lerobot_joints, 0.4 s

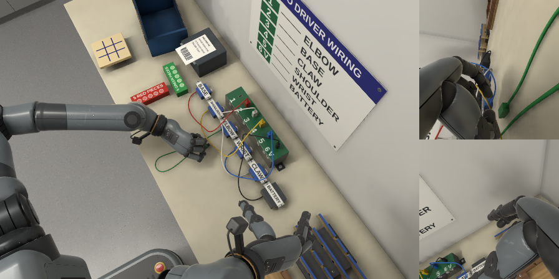R joints 52 26 -32 132 28 -115 126, 524 -4 325, 35 65 -68, 74 -64 -23, 96, tips 17 -13 122, 29 106 123, 6 107 125, -18 107 121. L joints -18 79 -2 120 126 -25 -108, 502 305 28, 69 -11 -71, -11 96 -25, 7, tips 17 -30 107, 25 -63 109, 6 -43 74, -13 -40 66. Torso joints 593. Camera 399 -62 949, 13 37 -92, 88 -47 -6
{"right_j1.pos": 52.4, "right_j2.pos": 26.1, "right_j3.pos": -32.2, "right_j4.pos": 131.8, "right_j5.pos": 27.6, "right_j6.pos": -115.2, "right_j7.pos": 126.3, "right_grip.pos": 100, "right_thumb_x.pos": 16.8, "right_thumb_y.pos": -12.7, "right_thumb_z.pos": 121.9, "right_index_x.pos": 29.1, "right_index_y.pos": 106.0, "right_index_z.pos": 123.5, "right_middle_x.pos": 5.6, "right_middle_y.pos": 107.0, "right_middle_z.pos": 124.6, "right_ring_x.pos": -18.0, "right_ring_y.pos": 106.8, "right_ring_z.pos": 121.1, "left_j1.pos": -18.0, "left_j2.pos": 78.7, "left_j3.pos": -2.0, "left_j4.pos": 119.7, "left_j5.pos": 126.3, "left_j6.pos": -24.9, "left_j7.pos": -108.1, "left_grip.pos": 7, "left_thumb_x.pos": 17.0, "left_thumb_y.pos": -29.7, "left_thumb_z.pos": 107.3, "left_index_x.pos": 25.4, "left_index_y.pos": -63.0, "left_index_z.pos": 109.3, "left_middle_x.pos": 5.6, "left_middle_y.pos": -43.4, "left_middle_z.pos": 74.4, "left_ring_x.pos": -13.1, "left_ring_y.pos": -40.4, "left_ring_z.pos": 66.4, "t1.pos": 593.5}

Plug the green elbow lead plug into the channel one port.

{"right_j1.pos": 52.3, "right_j2.pos": 26.1, "right_j3.pos": -32.2, "right_j4.pos": 131.7, "right_j5.pos": 27.6, "right_j6.pos": -115.1, "right_j7.pos": 126.3, "right_grip.pos": 100, "right_thumb_x.pos": 16.8, "right_thumb_y.pos": -12.7, "right_thumb_z.pos": 121.9, "right_index_x.pos": 29.1, "right_index_y.pos": 105.9, "right_index_z.pos": 123.5, "right_middle_x.pos": 5.6, "right_middle_y.pos": 107.0, "right_middle_z.pos": 124.6, "right_ring_x.pos": -18.0, "right_ring_y.pos": 106.8, "right_ring_z.pos": 121.1, "left_j1.pos": -13.3, "left_j2.pos": 74.3, "left_j3.pos": -7.3, "left_j4.pos": 115.4, "left_j5.pos": 123.7, "left_j6.pos": -26.5, "left_j7.pos": -109.9, "left_grip.pos": 7, "left_thumb_x.pos": 17.1, "left_thumb_y.pos": -30.2, "left_thumb_z.pos": 107.3, "left_index_x.pos": 25.3, "left_index_y.pos": -63.1, "left_index_z.pos": 109.3, "left_middle_x.pos": 5.6, "left_middle_y.pos": -43.3, "left_middle_z.pos": 74.5, "left_ring_x.pos": -13.2, "left_ring_y.pos": -40.4, "left_ring_z.pos": 66.5, "t1.pos": 593.5}
